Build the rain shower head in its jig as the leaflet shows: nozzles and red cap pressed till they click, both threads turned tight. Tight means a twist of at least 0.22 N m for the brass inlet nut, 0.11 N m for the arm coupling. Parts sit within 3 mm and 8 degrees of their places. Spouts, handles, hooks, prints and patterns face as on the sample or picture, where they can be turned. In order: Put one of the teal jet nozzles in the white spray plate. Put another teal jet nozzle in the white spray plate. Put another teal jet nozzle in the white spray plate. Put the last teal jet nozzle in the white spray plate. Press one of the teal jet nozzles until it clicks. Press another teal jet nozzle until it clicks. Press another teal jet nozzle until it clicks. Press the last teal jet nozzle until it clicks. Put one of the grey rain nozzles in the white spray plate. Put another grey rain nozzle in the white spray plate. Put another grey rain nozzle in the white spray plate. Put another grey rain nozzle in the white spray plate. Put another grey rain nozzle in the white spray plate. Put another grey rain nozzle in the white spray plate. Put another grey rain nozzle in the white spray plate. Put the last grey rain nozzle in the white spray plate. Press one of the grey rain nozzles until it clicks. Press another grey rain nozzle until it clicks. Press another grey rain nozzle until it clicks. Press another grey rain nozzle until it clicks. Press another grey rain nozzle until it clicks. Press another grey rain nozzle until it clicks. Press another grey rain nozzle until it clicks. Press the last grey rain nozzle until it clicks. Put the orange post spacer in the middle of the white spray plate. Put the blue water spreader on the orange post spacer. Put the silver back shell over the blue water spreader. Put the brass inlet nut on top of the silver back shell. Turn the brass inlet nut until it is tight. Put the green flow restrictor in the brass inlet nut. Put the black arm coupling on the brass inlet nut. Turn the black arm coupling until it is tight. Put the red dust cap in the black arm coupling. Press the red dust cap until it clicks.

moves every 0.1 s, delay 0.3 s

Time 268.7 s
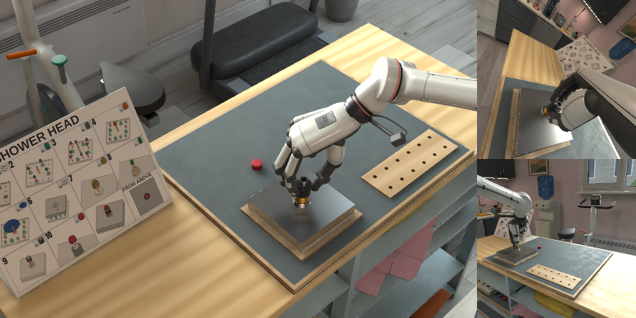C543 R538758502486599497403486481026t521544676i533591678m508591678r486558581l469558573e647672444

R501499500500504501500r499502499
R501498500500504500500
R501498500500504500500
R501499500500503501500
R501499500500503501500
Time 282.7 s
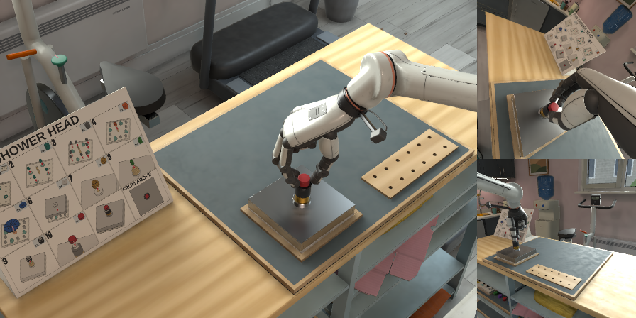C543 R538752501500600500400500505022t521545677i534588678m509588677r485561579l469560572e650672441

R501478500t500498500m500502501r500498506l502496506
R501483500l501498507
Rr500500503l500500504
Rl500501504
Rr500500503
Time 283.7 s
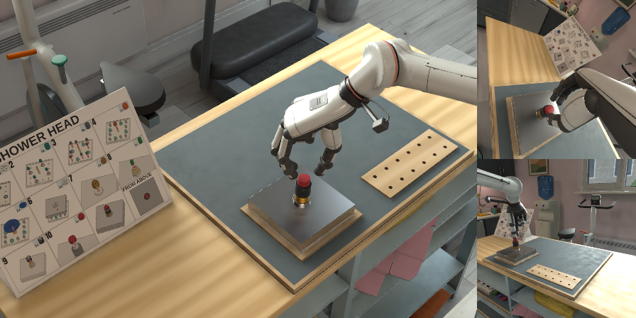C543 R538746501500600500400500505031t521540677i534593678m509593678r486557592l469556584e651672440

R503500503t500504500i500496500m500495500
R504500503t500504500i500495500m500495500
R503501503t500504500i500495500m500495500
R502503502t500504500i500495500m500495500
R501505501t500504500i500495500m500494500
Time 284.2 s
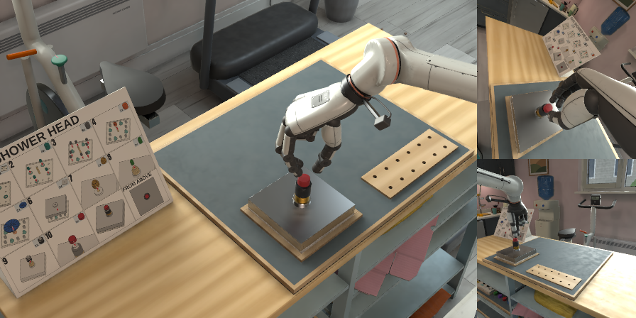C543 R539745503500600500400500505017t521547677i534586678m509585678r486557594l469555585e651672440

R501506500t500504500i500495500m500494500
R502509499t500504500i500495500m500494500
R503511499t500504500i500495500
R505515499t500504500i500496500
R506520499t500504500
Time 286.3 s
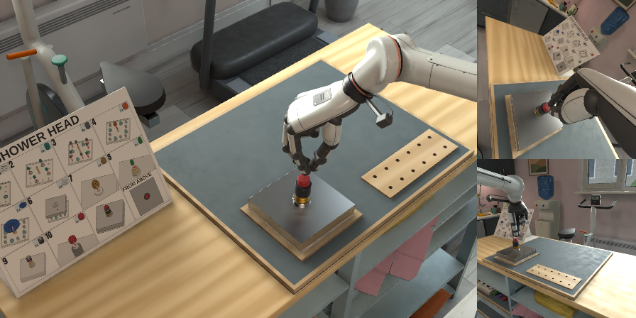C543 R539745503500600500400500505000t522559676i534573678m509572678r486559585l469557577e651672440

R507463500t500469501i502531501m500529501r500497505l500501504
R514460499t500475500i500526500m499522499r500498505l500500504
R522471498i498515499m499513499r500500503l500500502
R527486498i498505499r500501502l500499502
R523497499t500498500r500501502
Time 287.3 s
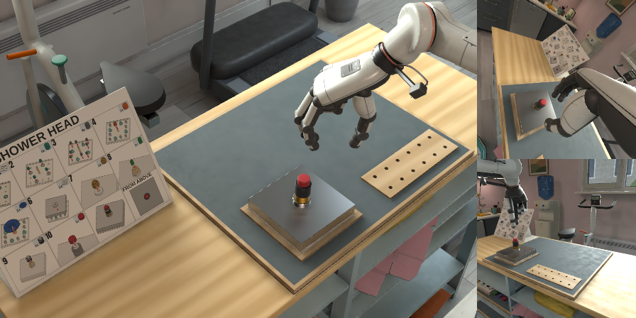C543 R551727503499600500400499505060t521526677i534607678m508607678r486557594l469557583e657673433

hold
hold
hold
hold
hold
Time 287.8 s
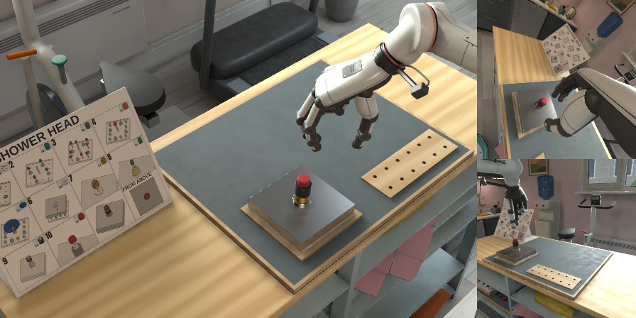C543 R552727503500600500400500505060t521525677i534607678m508607678r486557594l470555584e657673433

hold
hold
hold
hold
hold
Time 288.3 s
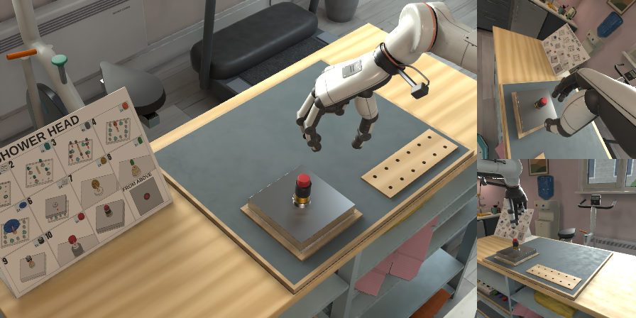C543 R552727503500600500400500505060t521525677i534607678m508607678r486557594l470555585e657673433

done
